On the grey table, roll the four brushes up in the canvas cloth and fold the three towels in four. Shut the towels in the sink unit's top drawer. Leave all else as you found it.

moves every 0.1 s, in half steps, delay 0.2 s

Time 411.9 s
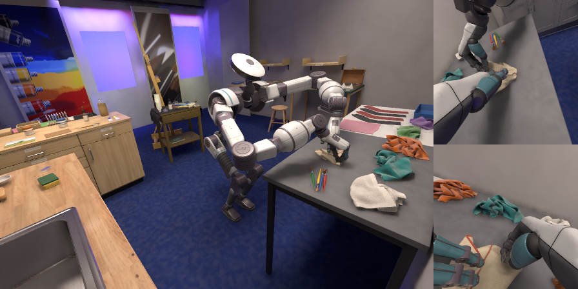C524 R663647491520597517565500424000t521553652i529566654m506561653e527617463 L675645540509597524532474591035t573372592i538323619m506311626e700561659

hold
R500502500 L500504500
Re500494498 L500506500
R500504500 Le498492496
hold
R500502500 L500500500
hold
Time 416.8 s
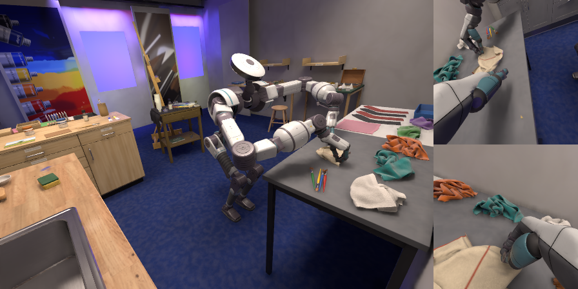C524 R664647491520597517565500424000t521553652i529566654m506560653e527616463 L689644574509597524532474591035t573372592i538323619m506310626e690573695

L511472455
L514484441
L515494437e523478433
L515498435e521476433
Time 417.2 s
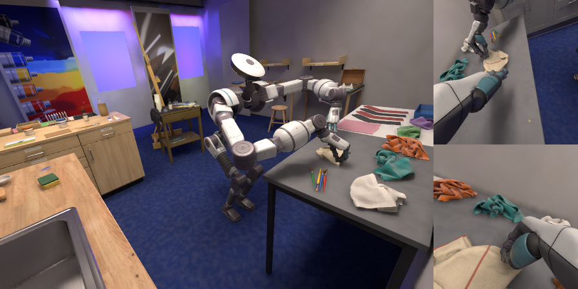C524 R663647491520597517565500424000t521553652i529566654m506560653e527616463 L691637568509597524532474591035t573372592i538323619m506310626e694569687

L515502435e519480433
L514514441e516490441
L512528451e514498449
L508540469e508504467
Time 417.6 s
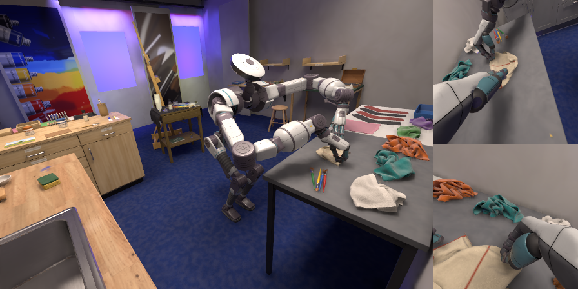C524 R663647491520597517565500424000t521553652i529566654m506560653e527616463 L694637556509597525532474591035t573372592i538323619m506310626e697566677

L503542484
L500536498
L500522500
hold
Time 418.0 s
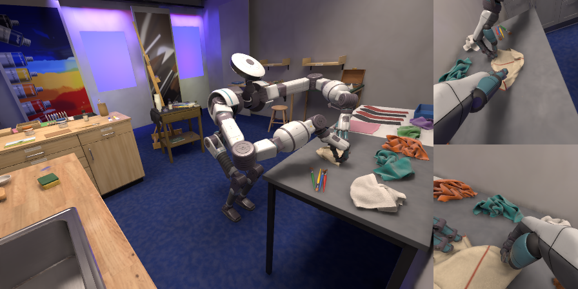C524 R664647491520597517565500424000t521553652i529566654m506560653e527616463 L695644548509596525532474591035t573372592i538323619m506311626e699566669

L500506500
hold
hold
L504502502
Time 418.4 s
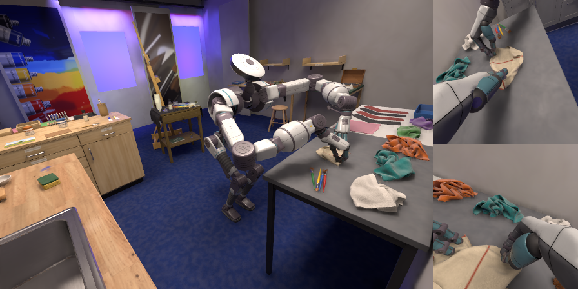C524 R663647491520597517565500424000t521553652i529566654m506560653e527616463 L695647548509597524532475591035t573372592i538323619m506310625e699567669

L508502505
L514502507
L519502509
L525502512
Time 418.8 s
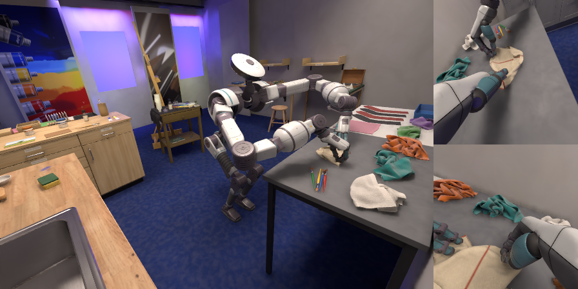C524 R663647491520597517565500424000t521553652i529566654m506560653e527616463 L696647549509597523532475591035t573372592i538323619m507309624e699568670

L527502514
L529502514
L529500514502498500500e498498504
L525500514e498494506
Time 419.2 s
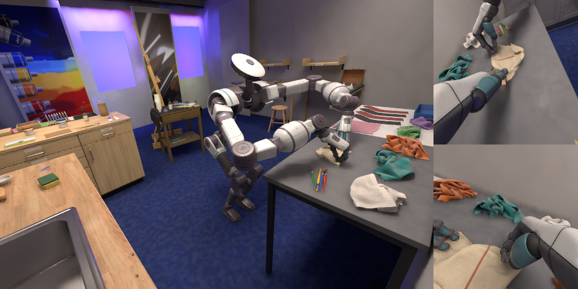C524 R664647491520597517565500424000t521553652i529566654m506560653e527616463 L701647551509597523532475591036t573372592i538323619m507309624e699569672

L521500512
L515502509
L512502505
L506502502
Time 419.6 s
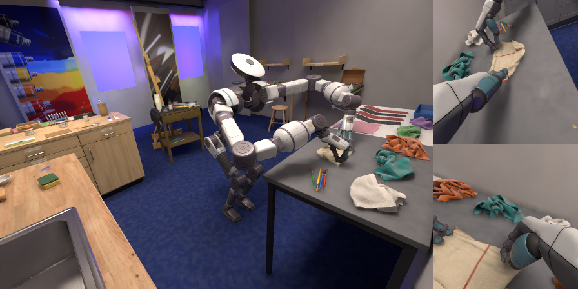C524 R663647491520597517565500424000t521553652i529566654m506560653e527616463 L706647554509597524532475591035t573372592i538323619m507309624e698568673

hold
hold
hold
R500496500 L500494500
R500488500 L500486502
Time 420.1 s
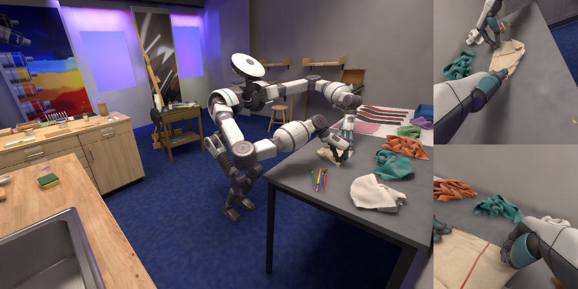C524 R663647491520597517565500424000t521553652i529566654m506560653e527616463 L707647554509597524532475591036t573372592i538323619m507309624e698569674

R502478502 L496472504
R504472506 L490462505
R509476517 L475462506500506500500
R514484527 L459468509500512500500
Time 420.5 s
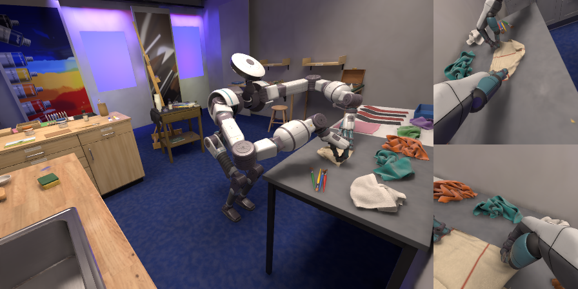C524 R664644491520597517565500424000t521553652i529566654m506561653e528614462 L707643555509597524532474591035t573372592i538323619m506310626e698568675

R521494536t502510497i500493498m500500499e518500503 L447478508502514500500e495490508
R523498538t501503499i501498499m500502500e537496509 L441486508502512500500e498490506
R525500540t500500499i501500500m500503501e541498511 L439492506500512500500e498494504
R525502538 L439498506500512502500e497498508
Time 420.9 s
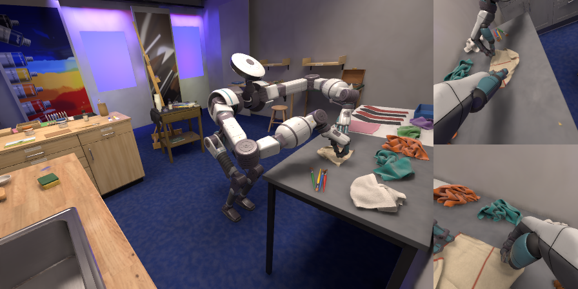C524 R666641496520597517565500424000t521553653i530566655m506561653e532614463 L699637557511597524538474589035t573372592i538323619m506310626e697567677

R523502538i500499499m500501500e535504513 L445514508500510502500
R520512534i500498499e529504514 L455532509502508502500e500510502
R515516521500500500500m500499500 L472538504500506500500e502512496
R505530510 L488544503
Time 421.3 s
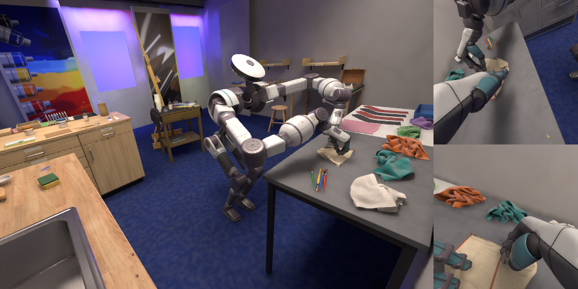C524 R672642505520597517565500424000t521552652i531567654m506563654e542614466 L686638558513597523545474585035t573372592i538323619m506311626e697566678

R502524502t500502500i499498500 L498532498
R500518502 L500522500
Rm500498500 L500512500
Rt501508498i500494498m500496499
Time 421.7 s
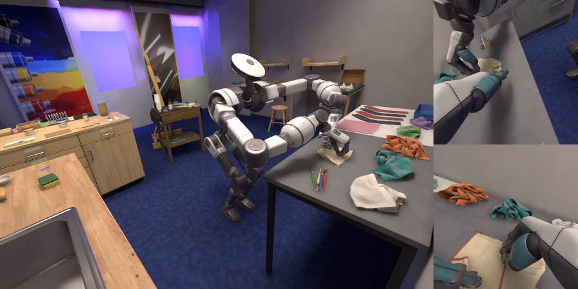C524 R673646507519597517565500424000t521551652i530566655m506563654e542617467 L683646558513597523547474584035t573372592i538323619m506311626e697568677

Rt502515495i499490496m500495498
Rt502516495i499489496m501495498 L500502500
Ri499490496m501495498
hold
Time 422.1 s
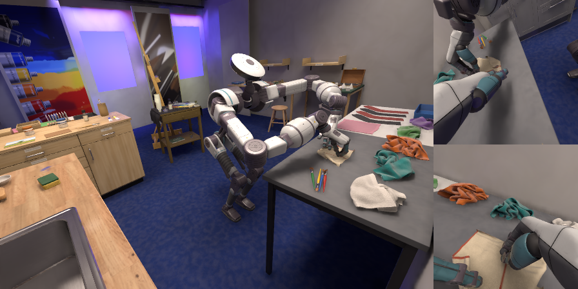C524 R673647507520597517565500424000t521553652i530565655m506561654e542617467 L683646558513597522547475584035t573372592i538323619m506310625e697569678

Ri500489496 L500502502
L500502504
Rt502515495 L499502510
Rt502515494 L497500516
L497500520
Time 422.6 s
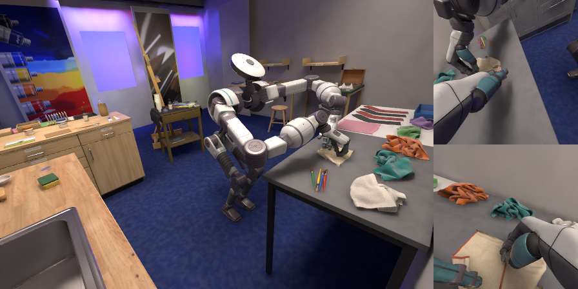C524 R673647507519597517565500424000t521553653i531565655m506561654e542617467 L683646559513597522547475585035t573372592i538323619m505310625e697569678

L496500524
L496502528
Rm500495498 L494502530
L494502530
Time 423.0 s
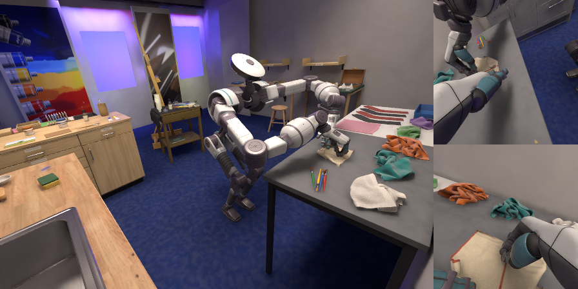C524 R673647507519597517565500424000t521554653i531565655m506561654e542617467 L682646563513597522547475584035t573372592i538323619m506310625e695571684

L496502530
L496502530
L496502530
L494502530
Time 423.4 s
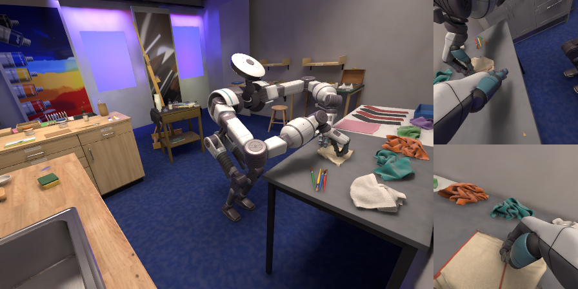C524 R673647507520597517565500424000t521554652i531565655m506561654e542617467 L681647569513597522547475584036t573372592i538323619m506309624e693572689

L494502530
L494502528
L496502530
L496502528
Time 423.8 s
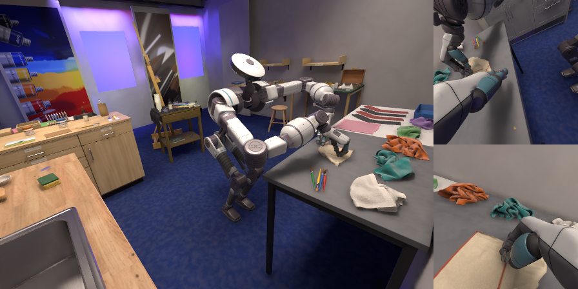C524 R673647507520597517565500424000t521554652i531565655m506561654e542617467 L680647575513597521547475585036t573372592i538323619m506309624e691574695

L496502526
L497502520
L497502514
L499502508
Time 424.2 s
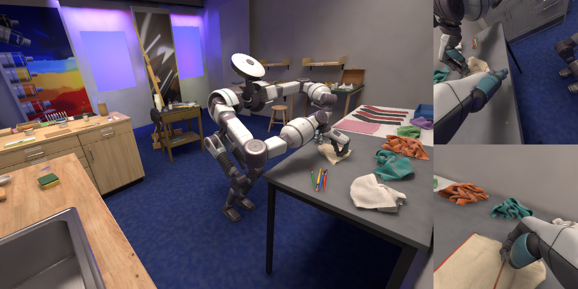C524 R673647507520597517565500424000t521554652i531565655m506561654e542617467 L679647581513597522547475585036t573372592i538323619m505309624e687577702

L500502504
hold
hold
hold
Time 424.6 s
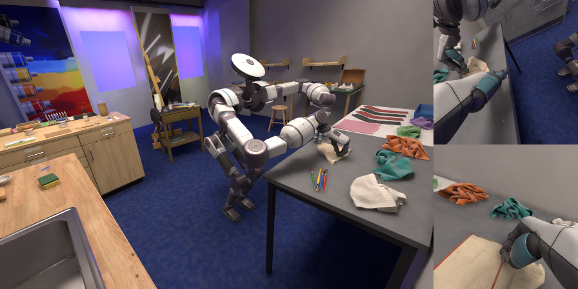C524 R673647507520597517565500424000t521554652i531565655m506561654e542617467 L679647583513597522547475585036t573372592i538323619m505309624e687577703

R500496500 L502492500
R498488500 L502482498
R496476498 L507468492
R490466495e500492498 L513460485e509480483
R483460491500500502500e493474489 L525470466
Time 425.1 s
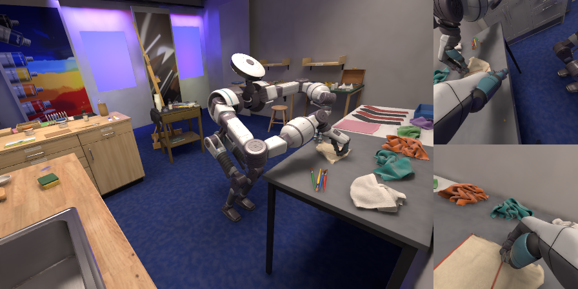C524 R673645507519597517565500424000t521554652i531565655m506561654e543617467 L679644583513597522547474584035t573372592i538323619m506310626e687577703

R475462488498500504500e487466485 L538484447
R465466485496500506500t501501500i499498499m500503500 L545496437
R457476485493500508500t500499500i499500500 L547500435
R453480485493500508500t500499500m500503500 L543500437
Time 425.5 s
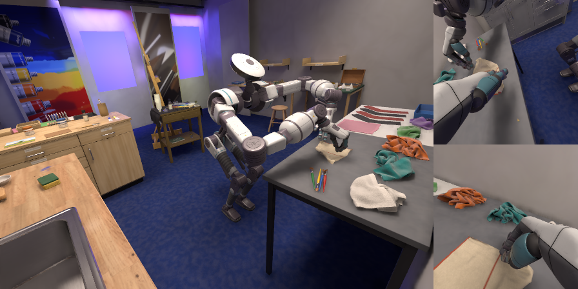C524 R668637505517597515565500424000t521553653i531566655m506561654e540611465 L686639573513597523547474584035t573372592i538323619m506310626e692571693

R453480491493500508500m500501500 L541498437
R450482494495500508500t501502499i500498499 L541504437e521484431
R452482503495500508500i500498499m500499500 L539510439e519486433
R457484507t501503499i500498499 L527526456e514496451
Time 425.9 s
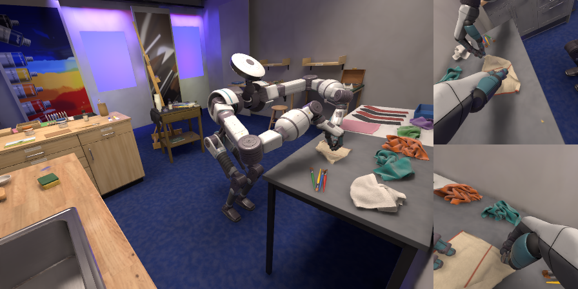C524 R659633503513599511565500424000t520551653i530566655m506564654e536608463 L694639561513597523547474584035t573372592i538323619m506310626e695569682

R467486514 L516540477e506504474
R477490514 L507538492
R485494513e496492496 L502528498
R494494506e498488498 L500512500
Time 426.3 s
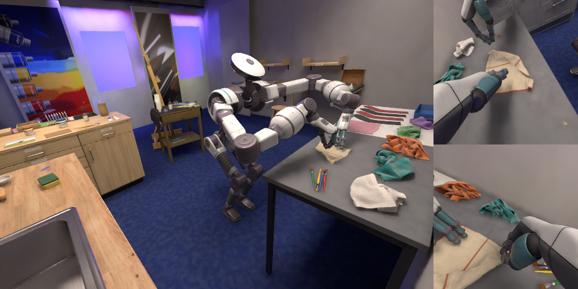C524 R650630505511599509565500424000t521552653i530566655m506563654e531606461 L699646553513596523547474584035t573372592i538323619m506311626e699568671

hold
hold
hold
hold
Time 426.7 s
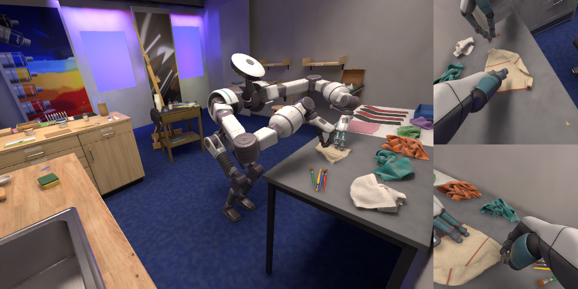C524 R649629506511599509565500424000t521552653i530566655m506563654e530604460 L699647553513597521547475585035t573372592i538323619m506310624e698568672

hold
R502502504500496500500
R505504510500494500500
R509510519498490498500
R512516525498486496500
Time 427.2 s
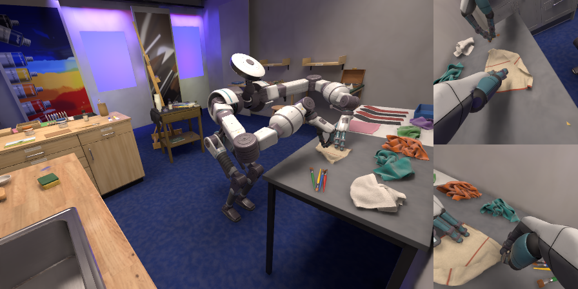C524 R649629506511599509566500424000t521552653i530566655m506563654e531605460 L699647553513597521547476585035t573372592i538323619m506310625e698568672

R514526527500480496500
R514534527500478496500
R513542521498478494500
R509544515498478494500e478524500
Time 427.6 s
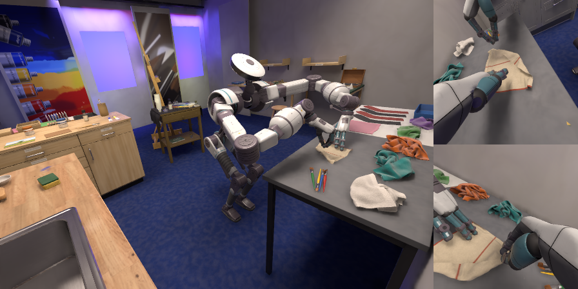C524 R651632511511599510573498432000t521552653i530566655m506563654e531607461 L699647553513597521547476585035t573372592i538323619m506310625e698568672

R505546508500486496500e480522501
R504544504502494498500
R504536502m500497499
R502522500t501508498i500494498m501495499
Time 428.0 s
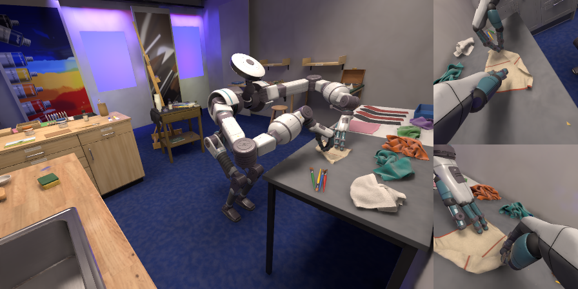C524 R654641514513599511582496442000t521552653i530566655m506563654e528612462 L699647553513597521547476585035t573372592i538323619m506310625e698569672

R500512500t501509498
Rt501507498
Ri499495498
Rt501507498
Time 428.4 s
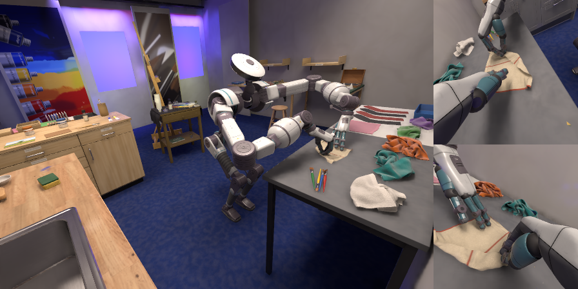C524 R654647515513598512582496443000t521553653i531566655m506561655e527616462 L699647553513597521547476585035t573372592i538323619m506310625e698569672

hold
R498502500
R494502502
R486502503
R482502505
R477502506
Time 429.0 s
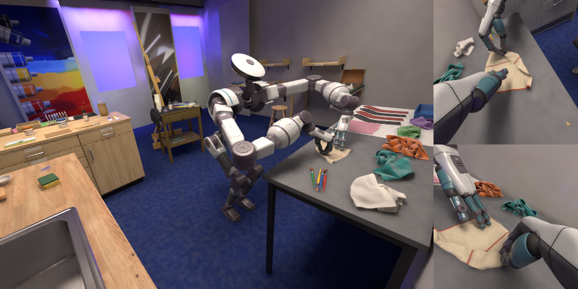C524 R653647515513598511582496443000t521553653i530566655m506561655e527616462 L699647553513597521547476585035t573372592i538323619m506310625e698569672

R473500508
R471500510
R473502510e482496495
R473502512
